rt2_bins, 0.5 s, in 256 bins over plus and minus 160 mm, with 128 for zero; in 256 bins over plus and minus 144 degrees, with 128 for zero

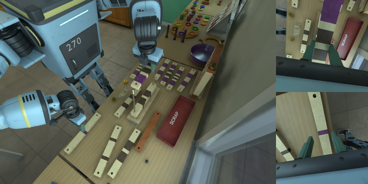R 294 -346 86, -1 -21 -98, -100 0 1, 48. L 512 10 322, -1 21 -98, 100 0 -1, 35. Base. Camera 700 -384 733, -31 49 -81, 86 51 -2

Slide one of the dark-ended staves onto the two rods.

0 128 128 128 128 128 128 143 123 119 118 128 128 128 255 128 128 128
